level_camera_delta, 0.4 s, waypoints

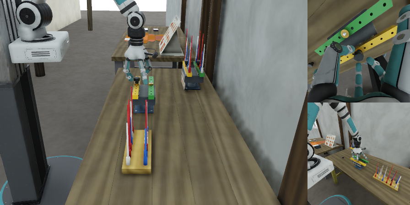R -72 401 1153, -1 100 0, -100 -1 -7, 44, tips 0 -30 146, 112 -36 129, 18 24 147, -18 24 147, -113 -37 129. Base. Camera 561, 1 42 91, 100 -2 0

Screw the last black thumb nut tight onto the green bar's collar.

R501472516500481500499t500500500i499500500m500500500r500500500l501500501
